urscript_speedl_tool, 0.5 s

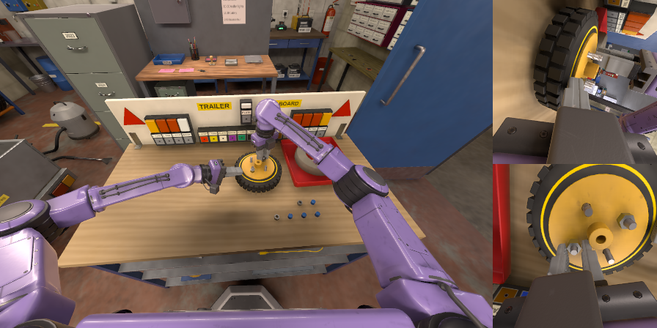R 68 492 484, 0 100 0, -85 0 -53, 22. L -31 502 414, 85 36 39, 33 -93 15, 0. Base. Head -1 48. Camera 569, 0 74 67, 100 0 0

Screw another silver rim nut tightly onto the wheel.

speedl(in_tool([0.001, -0.006, 0.001, 0.00, 0.00, 0.80]), a=5) # right
rq_move(255) # right
speedl(in_tool([0.000, 0.000, 0.000, 0.00, 0.00, 0.00]), a=5) # left
rq_move(255) # left
set_base([0.000, 0.000, 0.000])
set_head([0.00, 0.00])
